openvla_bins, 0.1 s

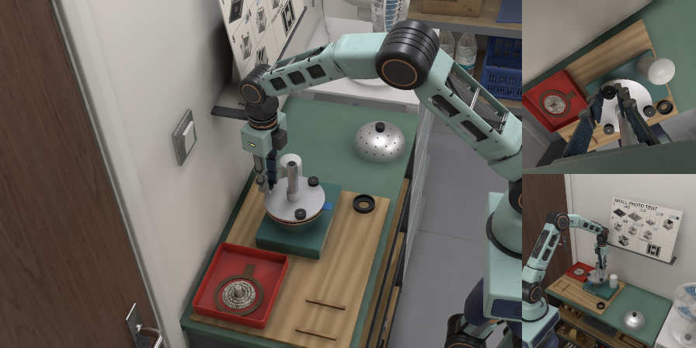R 16 15 1653, 7 71 70, 55 -62 57, 26. Base. Camera 2188, -8 -71 -70

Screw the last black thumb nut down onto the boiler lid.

128 129 129 128 128 128 0 128 128 128
